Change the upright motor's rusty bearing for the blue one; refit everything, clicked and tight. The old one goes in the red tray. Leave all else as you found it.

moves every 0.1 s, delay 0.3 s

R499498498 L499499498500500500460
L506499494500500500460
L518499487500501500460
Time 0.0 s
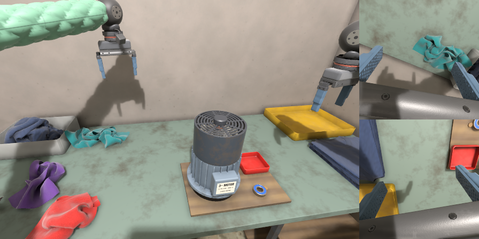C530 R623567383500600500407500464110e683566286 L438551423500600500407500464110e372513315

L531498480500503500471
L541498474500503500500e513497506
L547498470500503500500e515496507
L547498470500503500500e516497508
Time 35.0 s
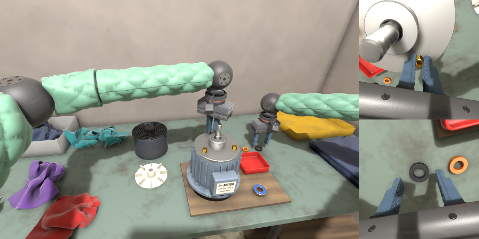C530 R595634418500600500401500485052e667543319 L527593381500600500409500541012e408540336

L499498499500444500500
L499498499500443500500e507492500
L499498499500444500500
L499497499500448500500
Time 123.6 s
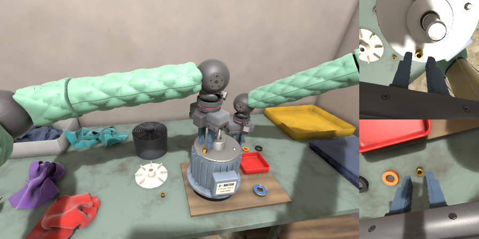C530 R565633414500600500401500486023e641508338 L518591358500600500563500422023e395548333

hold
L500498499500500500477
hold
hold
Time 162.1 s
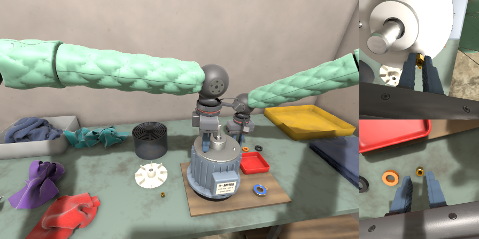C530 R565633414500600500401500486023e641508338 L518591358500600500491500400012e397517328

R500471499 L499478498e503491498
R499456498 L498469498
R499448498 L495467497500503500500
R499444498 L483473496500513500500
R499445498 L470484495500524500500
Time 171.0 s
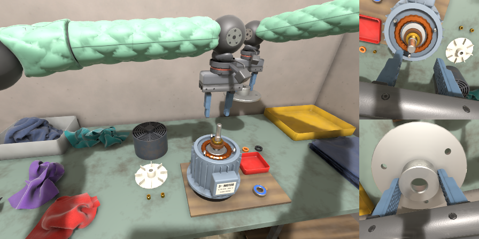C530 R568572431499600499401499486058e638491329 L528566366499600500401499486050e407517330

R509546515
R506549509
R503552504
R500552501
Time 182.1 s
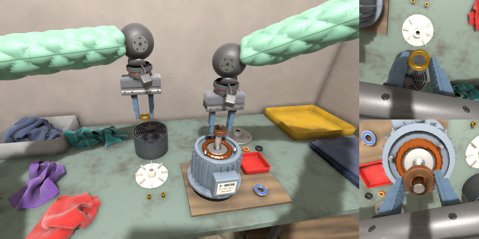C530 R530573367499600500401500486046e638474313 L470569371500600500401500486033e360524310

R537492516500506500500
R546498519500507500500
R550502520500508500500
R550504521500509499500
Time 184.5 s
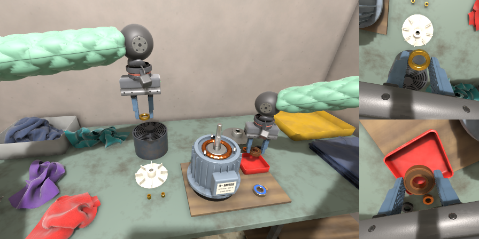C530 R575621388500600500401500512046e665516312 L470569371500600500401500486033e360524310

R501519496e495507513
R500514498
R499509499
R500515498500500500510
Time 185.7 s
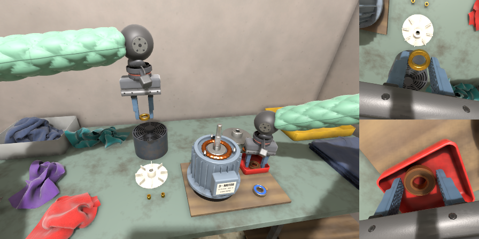C530 R577638385500600500401500512053e665523316 L470569371500600500401500486033e360524310

hold
R500486498
R500475498
R500470498
R500471496
R498477488
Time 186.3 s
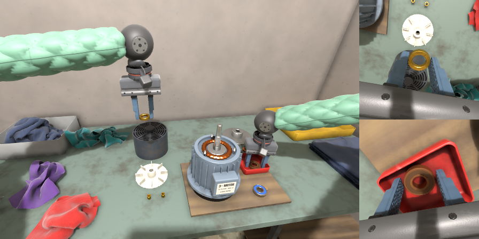C530 R577634385500600500401500512053e666521314 L470569371500600500401500486033e360524310

R496485477500500499506
R493492464e501490491
R492496455e501487488
R491498452e500487489
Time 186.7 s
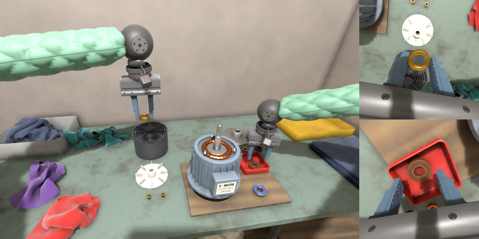C530 R576624382500600500401500512053e667516309 L470569371500600500401500486033e360524310

R491498452
R493498463
R495499475
R497499486
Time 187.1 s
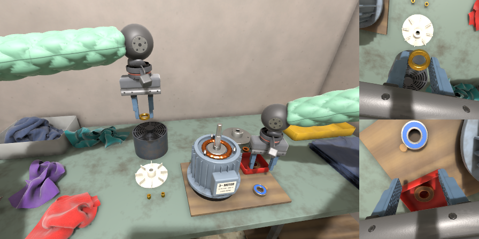C530 R573623364500600500401500512059e667507302 L470569371500600500401500486033e360524310

hold
hold
hold
R500506498
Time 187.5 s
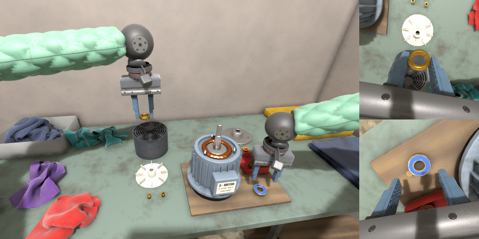C530 R571623355500600500401500512059e667505300 L470569372500600500401500486033e360524310

R499516498
R499524498
R499527499
R499522499
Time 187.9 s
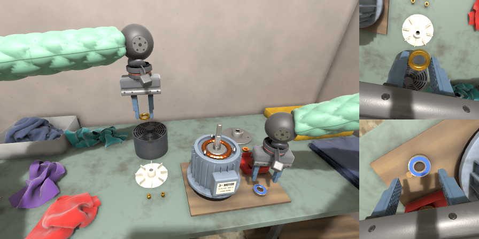C530 R571625355500600500401500512059e667508302 L470569371500600500401500486033e360524310

R499514498
R500505498
hold
hold
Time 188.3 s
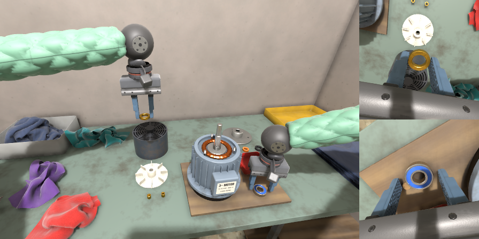C530 R571636355500600499401500512059e668517306 L470569371500600500401500486033e360524310

R500498499500500500460
R500498499500500500460
R500498499500500500460
R500498499501500500460
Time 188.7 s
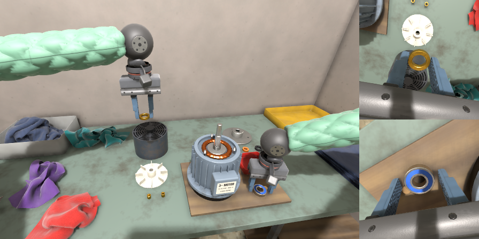C530 R571637355500600500401500512059e669517307 L470569371500600500401500486033e360524310

R500498499501500500490
R500498499500500500490
R500498499500500500490
hold
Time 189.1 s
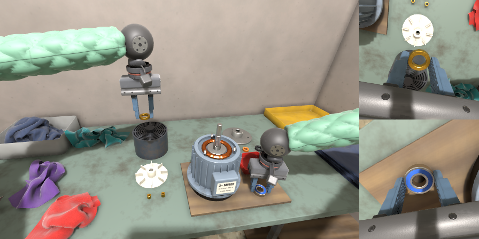C530 R571637355500600500401500512045e669517307 L470569371500600500401500486033e360524310

hold
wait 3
R500488499
R500475499
R500461498
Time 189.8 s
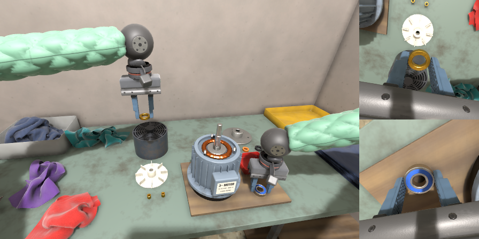C530 R571637355500600500401500512045e669517307 L470569371500600500401500486033e360524310

R499452497e494468484
R499447498e494468480
R500445499e496473478
R500446499e497479478
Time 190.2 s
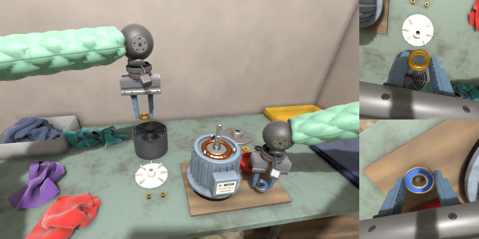C530 R571625355500600500401500512045e666505300 L470569371500600500401500486033e359524310

R499446500e497482480
R497446500e497485483
R495446500500499500500e497488487
R492446500500498500500e496489492
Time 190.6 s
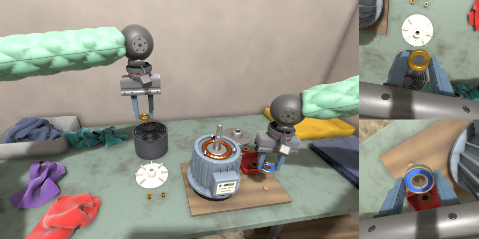C530 R571603355500600500401500512045e665493288 L470569371500600500401500486033e360524310

R489448502500498500500e494489498
R483452504500497500500e490488507
R477460506500496500500e485487517
R468472508500495500500e479484529
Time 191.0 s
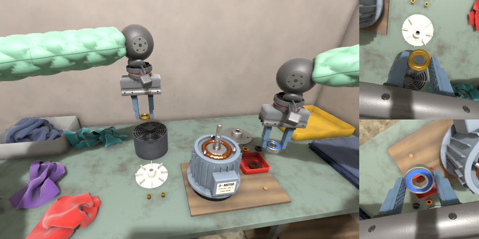C530 R569581356500600500401500510045e664487281 L470569372500600500401500486033e360524310

R462485510500493500500e473482538
R456493512500492500500e466479543
R451494513500491501500e459476544
R450496513500491501500
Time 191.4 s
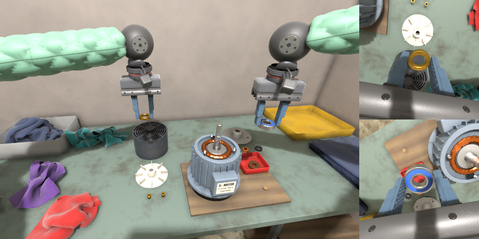C530 R558566359501600500400501504045e656479289 L470569372500600500401500486033e360524311

R453499512500491501500
R467504509500494501500
R480508505501496501500
R491506501
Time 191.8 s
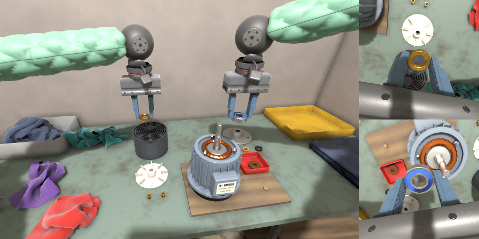C530 R538565365501600500400501491045e639469304 L470569371500600500401500486033e360524310

hold
R500499498
hold
hold
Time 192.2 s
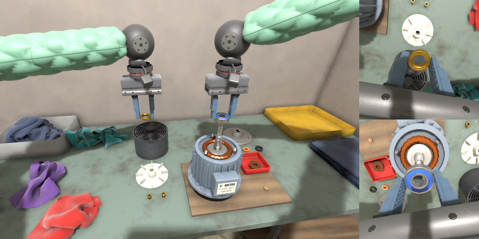C530 R530567367500600500401500485045e635468309 L471569371500600500401500486033e361524310

hold
R499498499
R500498499
R500498499
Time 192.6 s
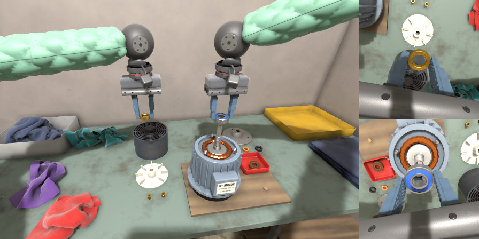C530 R530568367500600500401500486045e634468309 L470569371500600500401500486033e360524310

hold
hold
hold
R499505498
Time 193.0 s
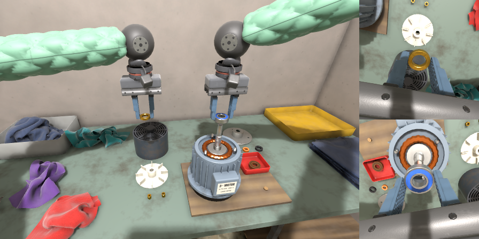C530 R530568367500600500401500486045e634468309 L470569371500600500401500486033e361524310

R499512498
R500514498
R500514498
R499517498
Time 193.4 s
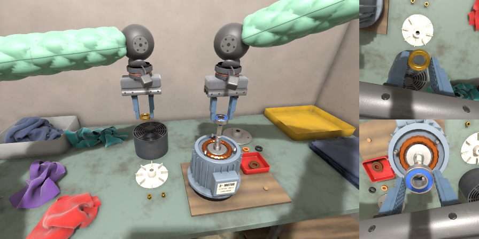C530 R530570367500600500401500486045e634468310 L470569371500600500401500486033e360524310

R499519498
R499517499
R500513499
R500510498
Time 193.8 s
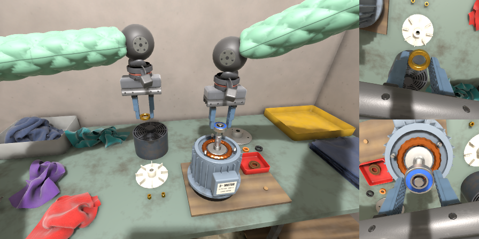C530 R530577367500600500401500486045e633469313 L470569371500600500401500486033e360524310

R500508498
R499508498
R499510498
R499511499
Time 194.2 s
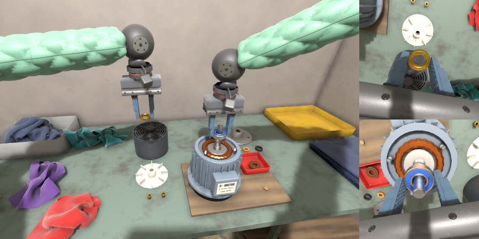C530 R530583367500600500401500486045e631470316 L470569371500600500401500486033e360524310

R499513499
R499514498e496509516
R499514498e499514517
R499514498e502518518
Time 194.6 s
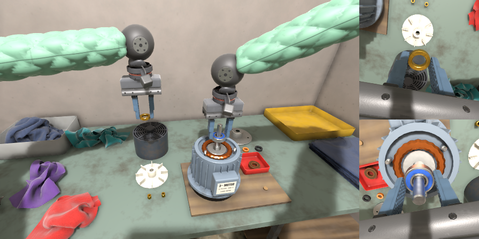C530 R530587368500600501401500486045e630471319 L470569372500600500401500486033e360524311

R499514498e502518518
R499514498e499513516
R499513498
R499513498
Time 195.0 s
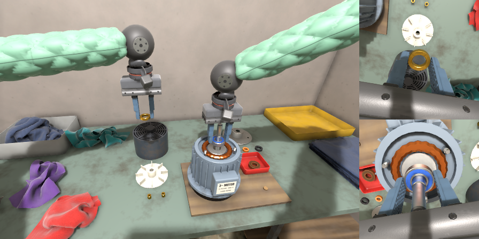C530 R530591367500600501401500486045e632476322 L470569372500600500401500486033e360524311

R499516498
R499514498499501500500
hold
R499511498
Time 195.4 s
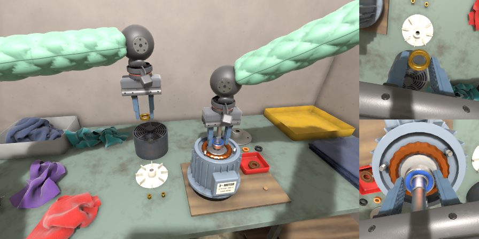C530 R530594368500600501401500485045e632477324 L470569372500600500401500486033e360524311

hold
R499510498
R499505498
R499500498499500500514
R499499498
hold
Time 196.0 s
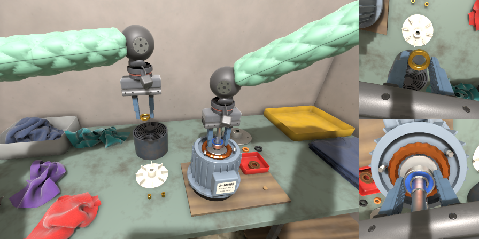C530 R530594368500600501401500485045e631477325 L470569372500600500401500486033e361524311

hold
hold
hold
R500497498
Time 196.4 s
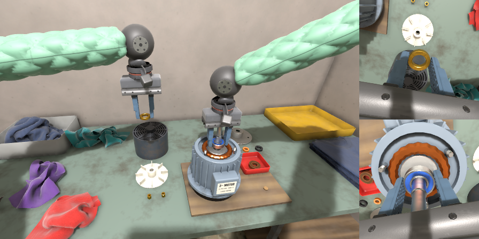C530 R530594367500600500401500485045e632477324 L470569371500600500401500486033e360524310

R500492498
R500488498
R499486499
R499488499
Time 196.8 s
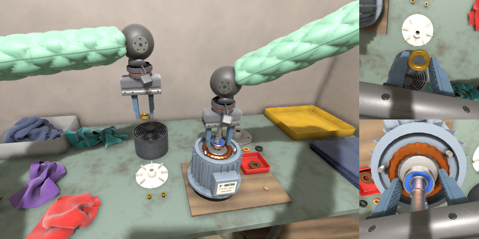C530 R530593367500600500401500485059e632477323 L470569371500600500401500486033e361524310

R499492499
hold
hold
R500499498500500500466
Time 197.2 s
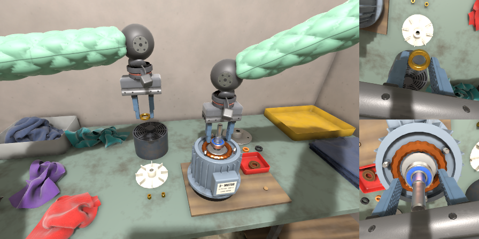C530 R530589367500600500401500485059e633476321 L470569371500600500401500486033e360524310

hold
hold
hold
hold
hold
